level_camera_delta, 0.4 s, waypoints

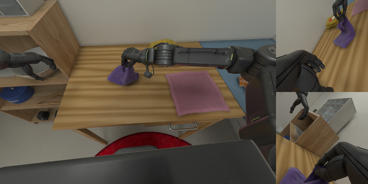R -64 354 379, -46 86 23, -77 -51 38, 0, tips 14 32 105, 19 43 106, 2 40 105, -11 38 102, -24 39 92. L -363 322 294, 5 100 8, -57 10 -82, 44, tips 12 -11 104, 18 -68 106, 3 -68 105, -10 -68 102, -23 -70 92. Base. Head -6 57. Camera 1264, 0 84 54, 100 0 0

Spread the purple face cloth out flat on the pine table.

R521523482501502502500t502525488i497485493m502493496r500500500l500500500 L500500500500500500501t500500500i500500500m500500500r500500500l500500500 B500500500 E500499
